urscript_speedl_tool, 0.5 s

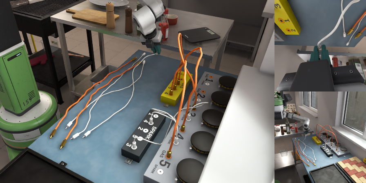R 102 580 1081, 33 87 36, -90 18 40, 11. Base. Camera 721, 0 61 79, 100 -1 0

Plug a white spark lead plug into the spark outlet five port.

speedl(in_tool([0.213, -0.063, -0.097, -0.06, 0.49, -0.41]), a=5)
rq_move(254)
set_base([0.000, 0.000, 0.000])
